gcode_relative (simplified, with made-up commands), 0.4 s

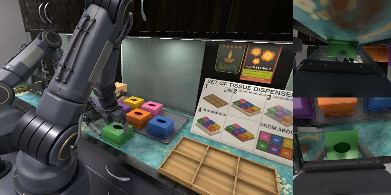R 386 -106 56, 29 0 -96, 2 -100 0, 100. L 386 -43 35, 1 -88 -47, 100 2 0, 110. Base. Camera -81 -565 462, 78 51 -36, 55 -83 3

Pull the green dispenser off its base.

T1 G91 G1 X-0.3 Y-0.5 Z0.2 A0.0 B0.0 C0.0 S86.0
T2 G91 G1 X0.0 Y-18.9 Z-3.9
